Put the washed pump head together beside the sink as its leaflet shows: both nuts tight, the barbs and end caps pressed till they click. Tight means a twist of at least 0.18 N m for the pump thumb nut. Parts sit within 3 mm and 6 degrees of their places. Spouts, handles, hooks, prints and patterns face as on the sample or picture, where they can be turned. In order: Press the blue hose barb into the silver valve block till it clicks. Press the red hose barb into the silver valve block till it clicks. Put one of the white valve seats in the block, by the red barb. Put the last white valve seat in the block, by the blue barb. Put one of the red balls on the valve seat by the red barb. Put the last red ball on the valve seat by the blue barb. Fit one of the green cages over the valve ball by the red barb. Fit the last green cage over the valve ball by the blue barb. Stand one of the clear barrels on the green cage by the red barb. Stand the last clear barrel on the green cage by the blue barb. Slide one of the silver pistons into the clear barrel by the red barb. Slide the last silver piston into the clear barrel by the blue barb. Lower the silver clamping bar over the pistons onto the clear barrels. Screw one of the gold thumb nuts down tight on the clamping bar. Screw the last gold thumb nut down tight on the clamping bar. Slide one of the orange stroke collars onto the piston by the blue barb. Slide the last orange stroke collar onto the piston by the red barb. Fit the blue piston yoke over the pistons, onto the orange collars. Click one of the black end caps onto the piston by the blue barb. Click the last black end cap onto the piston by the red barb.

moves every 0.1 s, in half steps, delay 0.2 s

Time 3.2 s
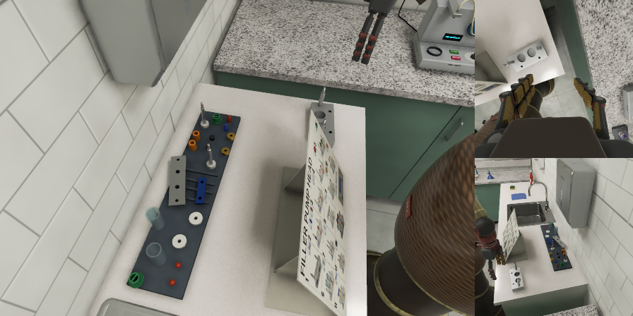C553 R587631442501600500554499584087e623488375

R395538474501522503460
R395538472499522502460
R394538471501524503468
R393536473501524503500
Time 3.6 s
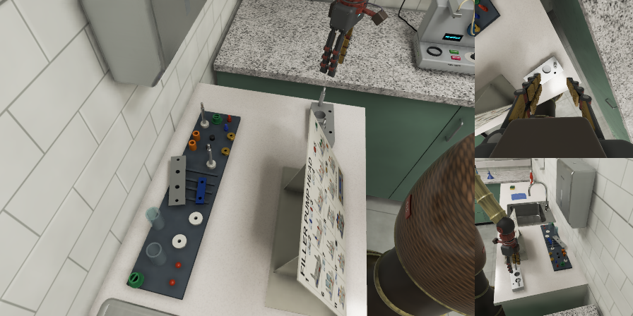C553 R566640437501600500567499574053e611494378

R393538473501524503500
R393538473501522503500
R393538473501522503500
R393536473501524503500
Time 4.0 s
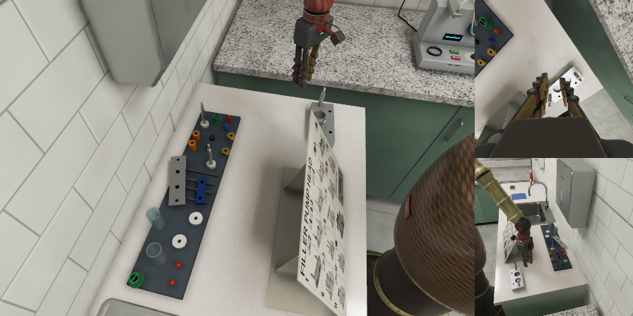C553 R544648432501600500578499562026e597502379

R395538474500524504500
R395538474500524504500
R395540474500524504500
R395538474501522503500
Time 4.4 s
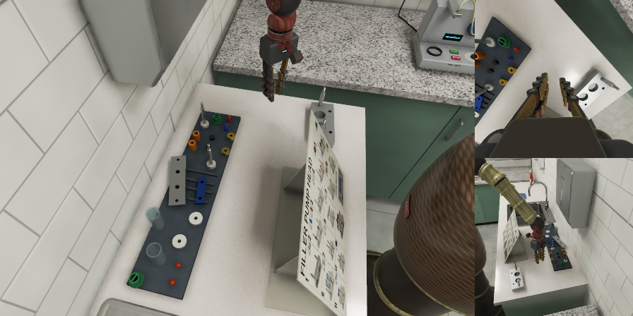C553 R522656426500600500587500549026e583512380

R399538474501520503500
R407538476501518503500
R422536481501514503500
R440530486
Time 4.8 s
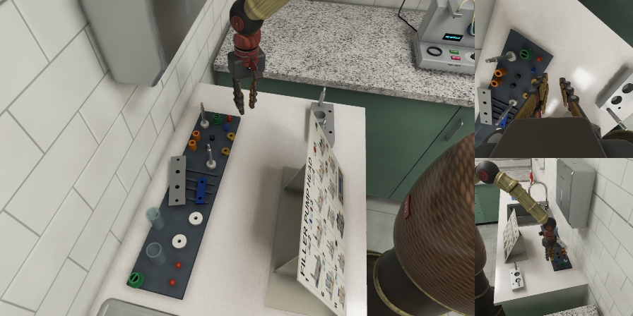C553 R502665421500600500594500535026e570524378

R464524491499502502500
R482516495
R498508499500500500500
hold
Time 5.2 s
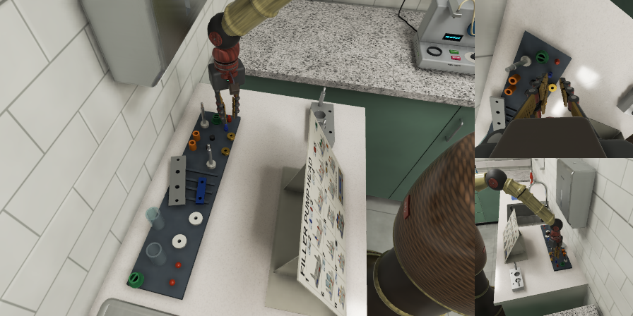C553 R490672419500600500595500531026e562535377

hold
R501496498
hold
hold
hold
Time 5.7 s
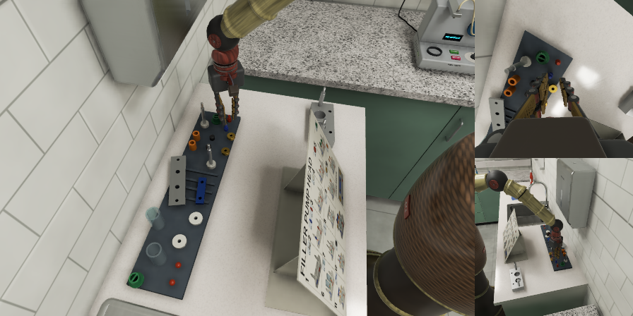C553 R490673419500600500595500531026e561536378

R504494497
hold
hold
R503496499
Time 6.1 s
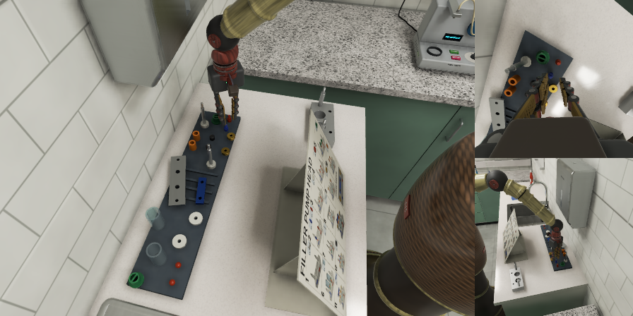C553 R490672419500600500595500531026e561536378

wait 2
R501498498
R499500497500502500500
R498504499500504500500
R496506498
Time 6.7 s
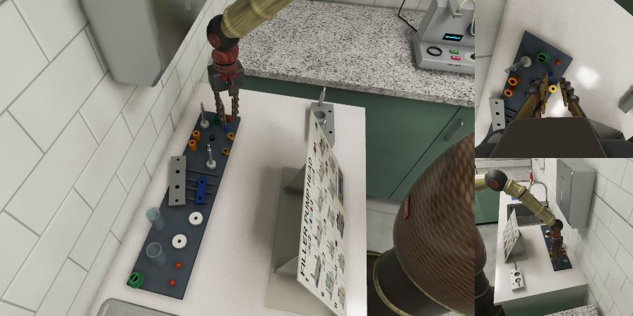C553 R490672419500600500595500531026e561536378

R496508498499504502500
R497508496
R499506497502502501500
R501506498502502501500
